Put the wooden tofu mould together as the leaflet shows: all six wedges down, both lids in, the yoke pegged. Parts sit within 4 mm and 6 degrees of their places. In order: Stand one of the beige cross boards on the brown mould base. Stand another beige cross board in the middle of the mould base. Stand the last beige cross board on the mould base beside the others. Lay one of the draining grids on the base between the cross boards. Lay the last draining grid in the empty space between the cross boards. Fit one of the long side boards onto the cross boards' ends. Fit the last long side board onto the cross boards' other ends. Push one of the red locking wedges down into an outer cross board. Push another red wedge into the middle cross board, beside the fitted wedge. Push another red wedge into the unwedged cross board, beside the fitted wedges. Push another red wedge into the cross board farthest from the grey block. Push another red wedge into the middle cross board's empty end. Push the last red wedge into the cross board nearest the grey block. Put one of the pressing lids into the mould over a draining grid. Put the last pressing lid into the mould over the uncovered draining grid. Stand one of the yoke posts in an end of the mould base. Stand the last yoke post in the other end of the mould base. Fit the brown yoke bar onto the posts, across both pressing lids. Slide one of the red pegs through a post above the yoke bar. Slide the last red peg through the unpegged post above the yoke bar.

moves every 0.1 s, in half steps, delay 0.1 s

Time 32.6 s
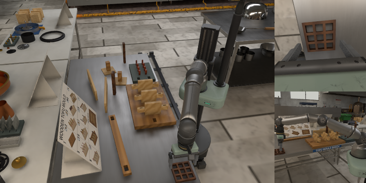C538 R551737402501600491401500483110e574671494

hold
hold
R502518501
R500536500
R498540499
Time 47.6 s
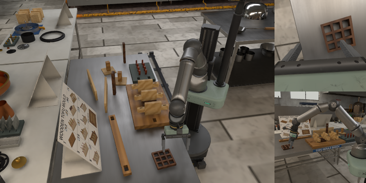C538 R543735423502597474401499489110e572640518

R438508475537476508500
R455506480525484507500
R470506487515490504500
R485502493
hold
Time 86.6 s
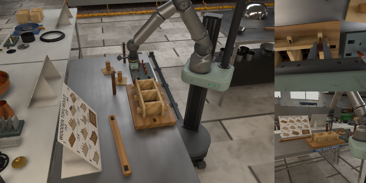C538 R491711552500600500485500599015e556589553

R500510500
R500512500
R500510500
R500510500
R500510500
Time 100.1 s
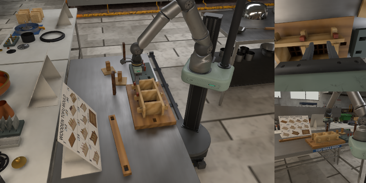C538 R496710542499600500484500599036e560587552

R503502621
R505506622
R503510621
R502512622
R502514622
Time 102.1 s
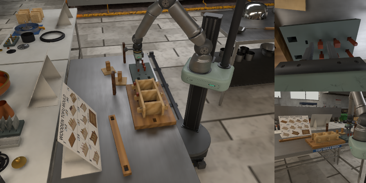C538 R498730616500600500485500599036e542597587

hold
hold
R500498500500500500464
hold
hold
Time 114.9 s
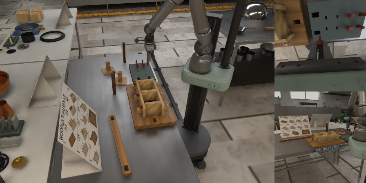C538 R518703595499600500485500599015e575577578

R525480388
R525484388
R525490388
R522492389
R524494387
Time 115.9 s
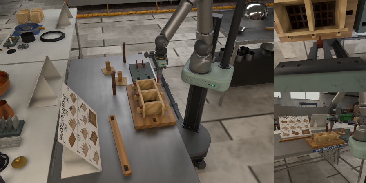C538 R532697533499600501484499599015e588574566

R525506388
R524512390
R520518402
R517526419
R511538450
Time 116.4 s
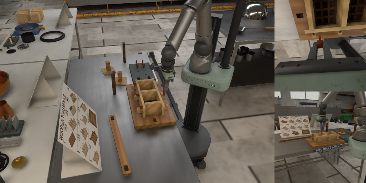C538 R539701504500600501484499599015e583578553

R505546476
R502542494
R500532500
R499516502
R499506502
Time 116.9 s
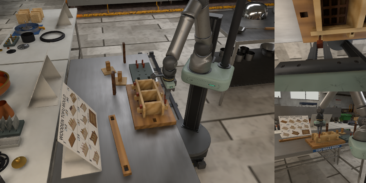C538 R540711499500600500484500599015e577582544

hold
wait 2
R498502499
R497504498
R497506500
R499508502
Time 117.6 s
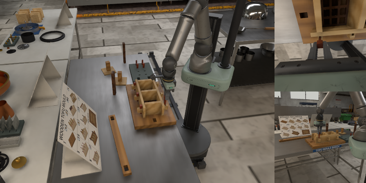C538 R539712499500600500484500599015e576583543

R500510500
R500510500
R500510500
R500510500
R500510500
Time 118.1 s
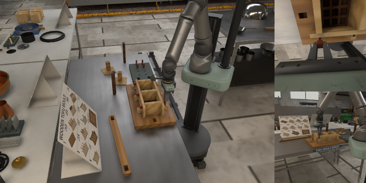C538 R539714499500600500484500599015e575584542

R500510500
R500510500
R500510500
R500510500
R500510500
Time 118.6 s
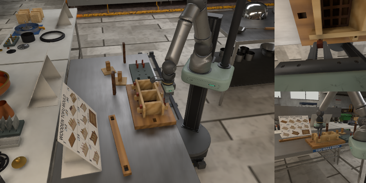C538 R539717500500600500484500599015e574585540

R500510500
R500510500
R500510500
R500510500
R500510500
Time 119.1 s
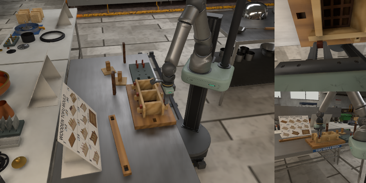C538 R539720500500600500484500599015e573586539

R500510500
R500508500
R500508500
R500510500
R498510499
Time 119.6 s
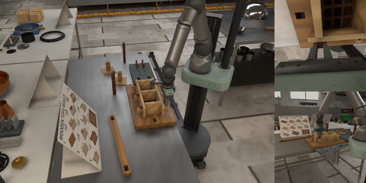C538 R539722500500600500484500599015e571588537

R500508500
R500508500
hold
hold
R500500500500500500515
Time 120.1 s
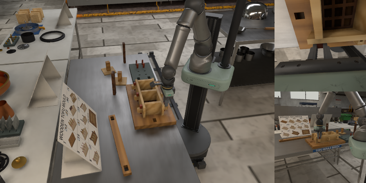C538 R539724499500600500484500599015e570589536

hold
hold
hold
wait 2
R500478500
R499454502
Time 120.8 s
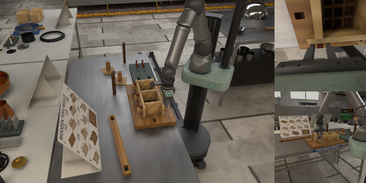C538 R539724499500600500484499599030e570589536

R497448510
R493454525500500500506
R483464558
R472472589
R464484609
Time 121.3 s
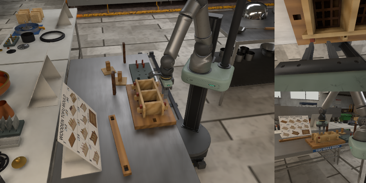C538 R536711509499600500484500599036e576582546

R464492616
R465496617
R464498619
R464502619
R463502618
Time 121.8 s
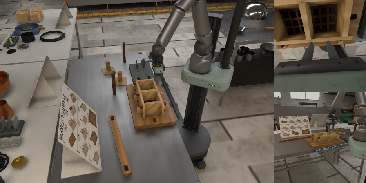C538 R525710544500600500484500599036e575578563

R464504619
R465506617
R464506616
R463506618
R463508618500502500500e466514547
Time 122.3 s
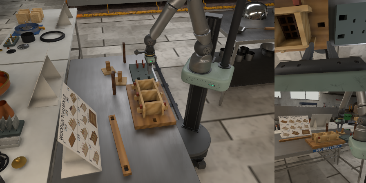C538 R516711573500600500484500599036e571579571

R465510617e464516550
R464512619e461520548
R464512616e458524548
R464516616e457528553
R465520614e457532556
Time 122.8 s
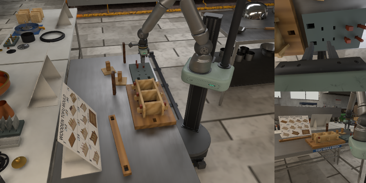C538 R506714605500600499484501599036e560584585

R468526604e460536552
R474528586e463534548
R482528557e470528535
R490526530e480520520
R497516510e491512508
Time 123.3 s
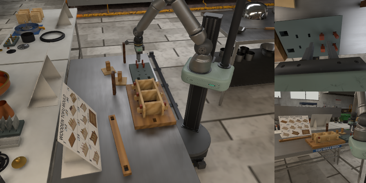C538 R499721628500600499485501599036e550592598

Re499504502
hold
hold
R498522499
R498544499
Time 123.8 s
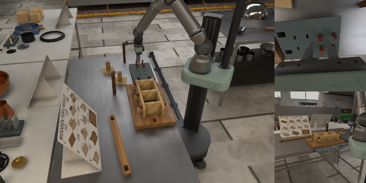C538 R499723628500600500485500599036e549594599

R497548500
R500538500
R500522500
hold
hold
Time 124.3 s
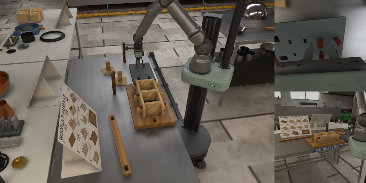C538 R499733628500600500484500599036e543600602

R502500501501500498464
hold
hold
hold
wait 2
R500476497
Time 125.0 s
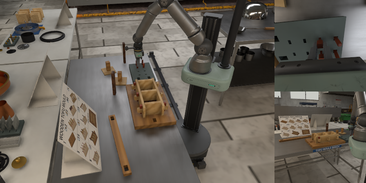C538 R499733628500600500485500599015e543600601

R500450497
R503428490
R507420478
R520424447
R531434418
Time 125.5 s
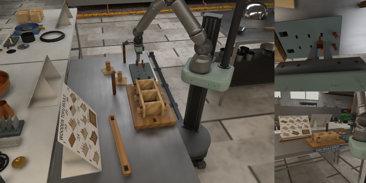C538 R499718626500600500484500599015e551591596

R537448400
R538462391
R540472389
R541476388
R541480388
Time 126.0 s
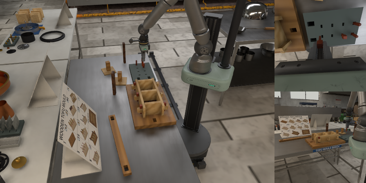C538 R509705599500600501484499599015e568580582

R539482386
R539484386
R542488386
R542490386
R541490385
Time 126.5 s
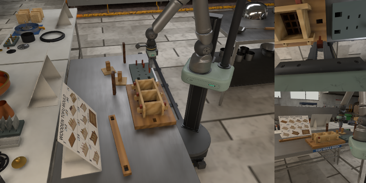C538 R521700568500600501485499599015e582575573

R541494385
R541500388
R536508397498498499500
R531518410
R521534440
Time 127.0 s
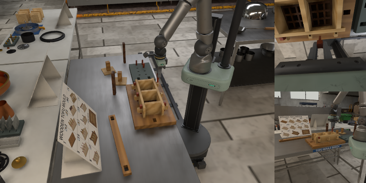C538 R532700538500600501484499599015e586575567

R510546470
R503544490e461512482
R501536498
R499520502
hold
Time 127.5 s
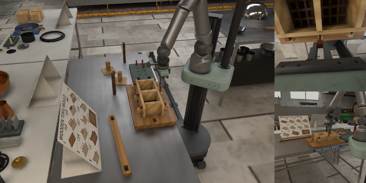C538 R535710529501600500484500599015e577578561

hold
R500500500
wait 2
R496502499
R496506499
R498508499
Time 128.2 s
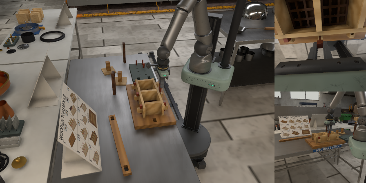C538 R535711529501600500484500599015e576579560

R500510500
R500510500
R500510500
R500510500
R500510500
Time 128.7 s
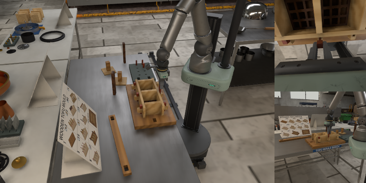C538 R534714529501600500484500599015e574579559

R500510500
R500510500
R500510500
R500510500
R500510500
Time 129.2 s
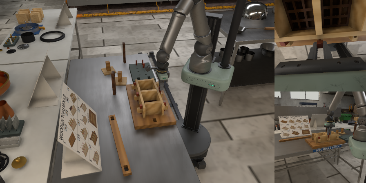C538 R534716529501600500484500599015e572580558

R500510500
R500510500
R500508500
R500508500
R500510500
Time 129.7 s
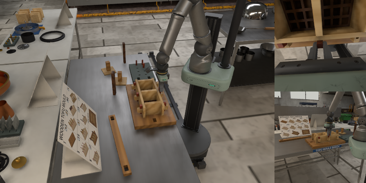C538 R534719529501600500484500599015e569582556

R500510500
R500510500
R500510500
R500510500
R500510500
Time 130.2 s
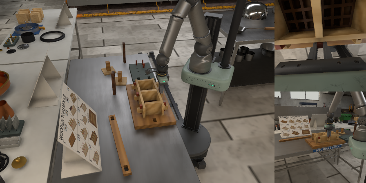C538 R534722529501600500484500599015e567583555

R500510500
R500508500
R500504500
R500502500
hold
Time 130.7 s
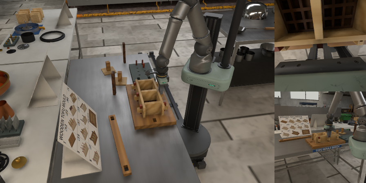C538 R534724529501600500484500599015e566584553

hold
R500500500500500500515
hold
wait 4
R500478500
R500456503
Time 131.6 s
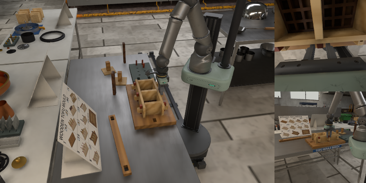C538 R534724529501600500484500599030e566584553

R500448510
R496452522500500500506
R487464553
R481478587
R477490606
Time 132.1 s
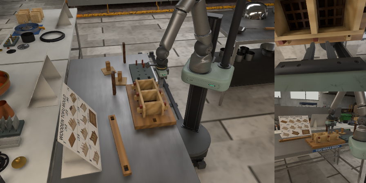C538 R533712535500600500484500599030e575578562

R475498612
R474504616
R473506618
R474510616
R472512615
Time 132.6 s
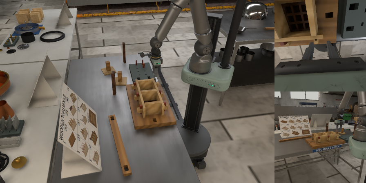C538 R526711565501600499484501599036e575577573

R473512613
R475514615e471514551
R474514616e469516554
R474514616
R475516615
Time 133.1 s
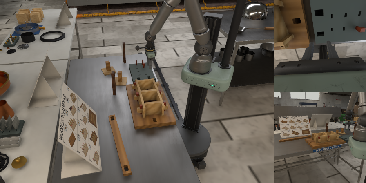C538 R518715600500600499484501599036e565582589

R475520612
R478520601
R481520587
R487518560
R492516534
